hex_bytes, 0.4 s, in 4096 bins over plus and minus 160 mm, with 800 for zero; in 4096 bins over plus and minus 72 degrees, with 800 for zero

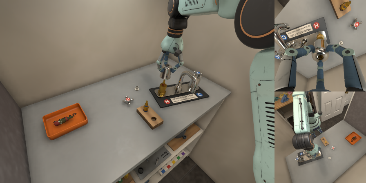R 157 319 560, 0 100 0, -87 0 49, 43, tips 0 -28 146, 25 15 146, -27 16 146. Base. Camera 490, 3 64 77, 100 -5 0

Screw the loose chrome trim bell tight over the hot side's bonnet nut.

7FD7F884F7FD8037DFCD2800800800800800800800800800800800800
